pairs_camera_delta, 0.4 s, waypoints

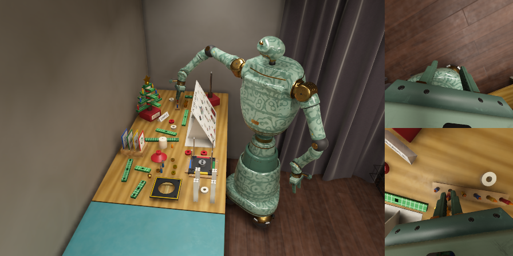R -123 -250 2299, -24 86 46, -38 -52 77, 11. L 732 430 1958, 16 87 46, -72 42 -55, 54. Base. Camera 1954, 0 -83 -56

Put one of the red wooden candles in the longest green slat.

R: position x=-7 y=-62 z=-65 rotation rx=-0.4 ry=+11.7 rz=+7.4 grip=-11 | L: position x=+0 y=+0 z=+0 | base forward=+0 left=+0 turn_left=+0.0
